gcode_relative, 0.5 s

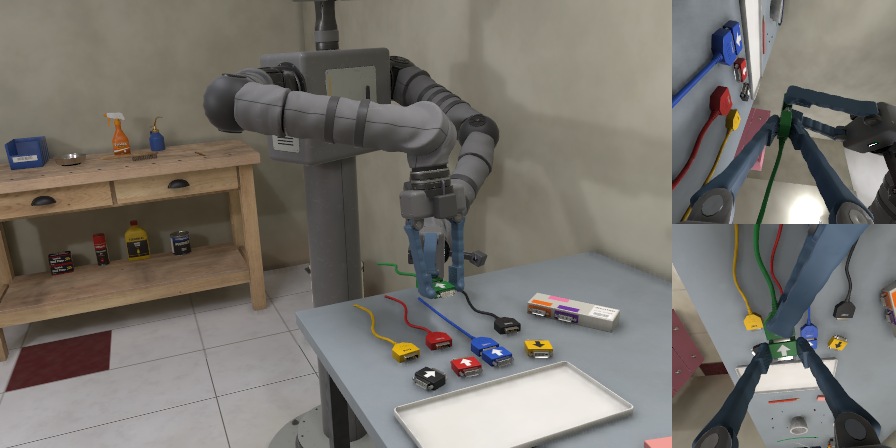R 629 -340 119, 16 -6 -98, 34 94 0, 39. L 586 -319 109, 57 -82 0, 0 0 100, 14. Camera 1143 -1040 492, -70 65 -29, 69 72 -6

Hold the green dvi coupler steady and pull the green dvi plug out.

T1 G91 G1 X0.0 Y0.1 Z0.0 A0.0 B0.0 C0.0 S0.5
T2 G91 G1 X-13.5 Y5.5 Z0.3 A0.0 B0.0 C0.0 S0.0
